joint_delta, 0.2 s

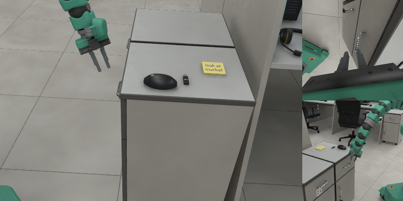R joints 18 25 -23 15 -19 14 158, 663 3 670, 14 -36 -92, 88 -38 28, 24. Torso joints 320. Camera 115 -801 1263, 56 56 -61, 73 -68 4

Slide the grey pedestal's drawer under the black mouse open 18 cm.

R501502497501471497336500
